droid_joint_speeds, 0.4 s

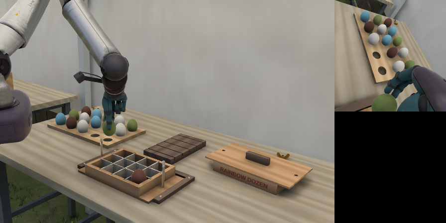R joints -43 51 -61 124 89 79 -147, 394 75 135, -3 1 -100, 24 97 0, 37, tips 15 20 124, 24 72 125, 6 73 125, -10 43 56, -22 42 51. Torso joints 736. Base. Camera 153 -1003 515, 37 88 -29, 93 -37 3

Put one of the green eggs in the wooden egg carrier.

[0.79, 0.23, -0.03, -0.36, -0.32, 0.36, -0.35, 0.76, 0.000, 0.000, 0.000, 0.000, 0.000, 0.000, 0.000, 0.000, 0.000, 0.000, 0.000, 0.000, 0.000, 0.000, 0.000, -0.001, 0.000, 0.000, 0.000]
